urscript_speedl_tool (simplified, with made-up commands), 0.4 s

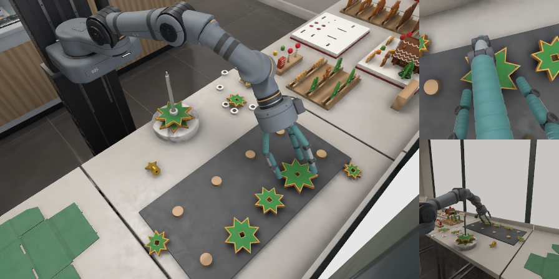R 221 669 450, 40 79 -46, -39 -31 -87, 95. Base. Camera 725, -3 77 64, 100 3 0

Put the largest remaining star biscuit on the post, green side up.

speedl(in_tool([-0.002, 0.000, 0.027, 0.00, 0.00, 0.00]), a=5)
rq_move(66)
set_base([0.000, 0.000, 0.000])
